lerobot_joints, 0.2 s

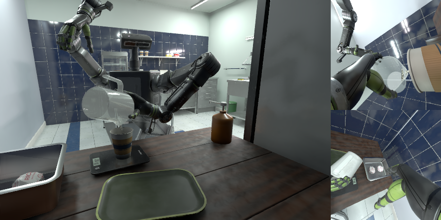R joints 137 10 -86 72 -82 98 -117, 454 10 1172, 0 0 -100, 100 0 0, 96, tips 15 -12 123, 21 106 124, 4 106 125, -13 107 122, -28 104 102. L joints -53 126 13 132 104 75 -94, 470 184 949, 99 -6 13, 12 89 -45, 96, tips 16 9 122, 21 -118 116, 4 -115 120, -13 -111 119, -28 -109 99. Torso joints 253. Camera 1011 562 1087, -92 -33 -22, -34 94 0
{"right_j1.pos": 137.0, "right_j2.pos": 10.2, "right_j3.pos": -86.5, "right_j4.pos": 72.1, "right_j5.pos": -82.2, "right_j6.pos": 98.0, "right_j7.pos": -117.3, "right_grip.pos": 100, "right_thumb_x.pos": 14.9, "right_thumb_y.pos": -12.0, "right_thumb_z.pos": 123.1, "right_index_x.pos": 21.1, "right_index_y.pos": 105.6, "right_index_z.pos": 124.2, "right_middle_x.pos": 3.9, "right_middle_y.pos": 106.3, "right_middle_z.pos": 125.3, "right_ring_x.pos": -12.6, "right_ring_y.pos": 106.7, "right_ring_z.pos": 121.6, "right_little_x.pos": -28.2, "right_little_y.pos": 104.3, "right_little_z.pos": 102.2, "left_j1.pos": -53.2, "left_j2.pos": 126.5, "left_j3.pos": 13.1, "left_j4.pos": 132.1, "left_j5.pos": 104.5, "left_j6.pos": 75.0, "left_j7.pos": -94.0, "left_grip.pos": 100, "left_thumb_x.pos": 15.8, "left_thumb_y.pos": 9.5, "left_thumb_z.pos": 122.3, "left_index_x.pos": 21.2, "left_index_y.pos": -117.8, "left_index_z.pos": 115.7, "left_middle_x.pos": 4.1, "left_middle_y.pos": -115.1, "left_middle_z.pos": 120.3, "left_ring_x.pos": -12.5, "left_ring_y.pos": -111.4, "left_ring_z.pos": 119.0, "left_little_x.pos": -28.2, "left_little_y.pos": -109.2, "left_little_z.pos": 99.0, "t1.pos": 253.3}

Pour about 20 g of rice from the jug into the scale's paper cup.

{"right_j1.pos": 137.0, "right_j2.pos": 10.2, "right_j3.pos": -86.5, "right_j4.pos": 72.1, "right_j5.pos": -82.1, "right_j6.pos": 98.0, "right_j7.pos": -117.2, "right_grip.pos": 100, "right_thumb_x.pos": 14.9, "right_thumb_y.pos": -12.0, "right_thumb_z.pos": 123.1, "right_index_x.pos": 21.1, "right_index_y.pos": 105.6, "right_index_z.pos": 124.3, "right_middle_x.pos": 3.9, "right_middle_y.pos": 106.3, "right_middle_z.pos": 125.3, "right_ring_x.pos": -12.6, "right_ring_y.pos": 106.7, "right_ring_z.pos": 121.6, "right_little_x.pos": -28.2, "right_little_y.pos": 104.3, "right_little_z.pos": 102.2, "left_j1.pos": -53.0, "left_j2.pos": 125.9, "left_j3.pos": 12.5, "left_j4.pos": 133.2, "left_j5.pos": 103.9, "left_j6.pos": 75.3, "left_j7.pos": -95.0, "left_grip.pos": 100, "left_thumb_x.pos": 12.9, "left_thumb_y.pos": -23.6, "left_thumb_z.pos": 123.4, "left_index_x.pos": 21.2, "left_index_y.pos": -93.8, "left_index_z.pos": 122.7, "left_middle_x.pos": 4.1, "left_middle_y.pos": -94.1, "left_middle_z.pos": 123.3, "left_ring_x.pos": -11.5, "left_ring_y.pos": -106.4, "left_ring_z.pos": 120.0, "left_little_x.pos": -28.4, "left_little_y.pos": -110.2, "left_little_z.pos": 98.3, "t1.pos": 253.3}
